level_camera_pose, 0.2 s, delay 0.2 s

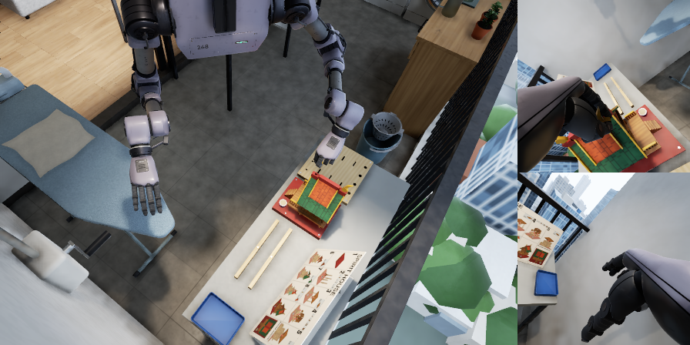R -271 961 480, 0 91 -41, 32 -39 -86, 96, tips 15 -12 123, 26 105 124, 5 106 125, -16 106 122, -40 102 103. L 301 1078 719, -1 100 -2, 60 2 80, 3, tips 15 -36 124, 21 -55 126, 5 -55 125, -12 -43 56, -28 -40 51. Base. Camera 1381, 5 85 52, 100 -6 0
R432740370500591459532461414096t500500500i500500500m500500500r500500500l500500500 L575769430499600498560502580003t500500500i500500500m500500500r500500500l500500500 B500500500

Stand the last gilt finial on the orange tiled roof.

R432740370501591459532461414096 L571768421499600497560503580000t501490497i499507498m500505498
